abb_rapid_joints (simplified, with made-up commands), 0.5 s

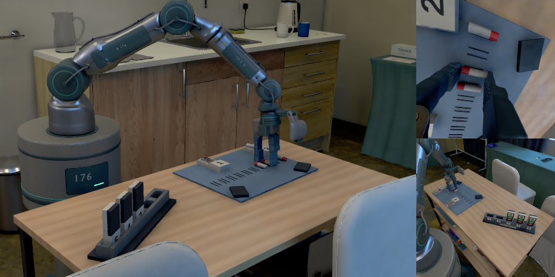R joints -58 53 80 -9 41 141, 416 560 26, 15 4 -99, 96 22 15, 48. Torso joints 124. Base. Camera 1773 -577 697, -80 51 -32, 53 84 2
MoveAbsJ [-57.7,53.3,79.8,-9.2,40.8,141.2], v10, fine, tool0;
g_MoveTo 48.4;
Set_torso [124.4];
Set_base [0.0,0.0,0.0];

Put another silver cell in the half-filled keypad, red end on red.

MoveAbsJ [-62.6,48.2,82.4,-10.0,43.5,143.6], v150, fine, tool0;
g_MoveTo 44.4;
Set_base [0.2,-0.2,0.0];
